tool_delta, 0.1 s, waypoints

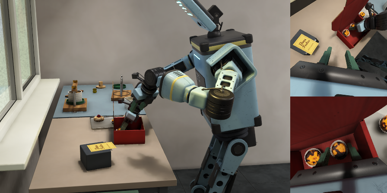R -125 679 1843, -51 86 -1, 0 1 100, 54. L -36 478 1580, -38 81 45, 76 0 65, 44. Base. Camera 703, 0 26 97, 100 0 0

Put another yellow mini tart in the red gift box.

R499500501500499499515 L501499500500500500500 B500500500
